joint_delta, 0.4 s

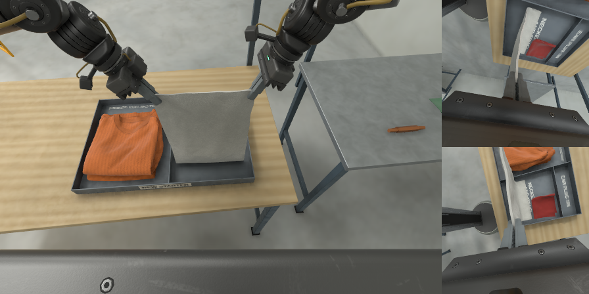R joints 113 23 -122 100 -39 24 -100, 543 -84 408, -2 42 -91, 100 7 0, 3. L joints 98 42 -96 107 -61 15 73, 525 168 408, 3 -48 -88, 100 6 0, 3. Torso joints 938. Base. Head 0 58. Camera 119 0 820, 53 0 -85, 0 -100 0

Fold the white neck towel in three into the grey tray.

R486513496553511453516497 L488518480557529462527497 T498
